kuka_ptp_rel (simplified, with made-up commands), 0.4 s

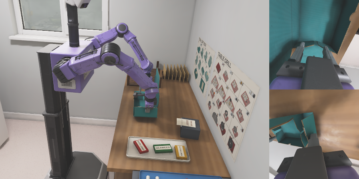R joints 122 10 22 88 8 -44 14, 535 -94 100, -3 38 -93, 7 -92 -38, 0. L joints 124 30 25 99 -36 -47 -44, 512 218 82, 1 -13 -99, -100 -5 -1, 65. Torso joints 793. Base. Camera 497 -1323 835, -4 90 -43, 100 7 6

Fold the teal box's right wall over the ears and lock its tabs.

R: PTP_REL {A1 3.29, A2 -15.79, A3 0.65, A4 -4.64, A5 -7.58, A6 -6.36, A7 21.55}
R: GRIP(9.0)
L: PTP_REL {A1 0.08, A2 -0.63, A3 0.13, A4 -0.03, A5 0.14, A6 -0.12, A7 0.54}
L: GRIP(66.2)
